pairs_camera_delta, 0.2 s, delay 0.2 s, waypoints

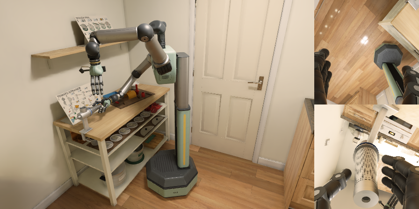R -536 27 1747, -48 38 -79, 80 57 -21, 55, tips 0 -37 145, 23 35 146, 0 35 147, -23 35 146. L -352 -102 1199, 5 90 42, -10 -42 90, 126, tips 0 76 145, 23 -74 147, 0 -74 147, -23 -74 147. Base. Camera 886, -5 -91 -42

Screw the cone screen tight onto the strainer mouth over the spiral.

R: position x=+0 y=+0 z=+0 rotation rx=+10.1 ry=-7.7 rz=+16.4 grip=-1 thumb thumb_x=+0 thumb_y=+0 thumb_z=+0 index index_x=+0 index_y=+0 index_z=+0 middle middle_x=+0 middle_y=+0 middle_z=+0 ring ring_x=+0 ring_y=+0 ring_z=+0 | L: position x=+0 y=+0 z=+0 rotation rx=+0.0 ry=+0.0 rz=+0.0 | base forward=+0 left=+0 turn_left=+0.0
